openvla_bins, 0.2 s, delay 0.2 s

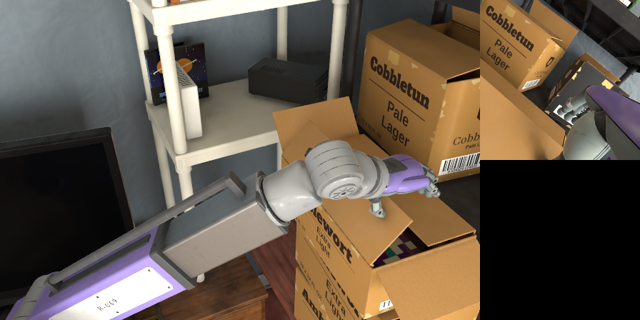R 282 66 778, 34 63 70, 81 -58 12, 68, tips 16 5 122, 21 88 123, 4 88 123, -12 89 120, -28 90 104. Camera 669, -5 -82 -57

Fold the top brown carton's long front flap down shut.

134 139 137 124 131 131 179 128 128 128 128 128 128 128 128 128 128 128 128 128 128 128
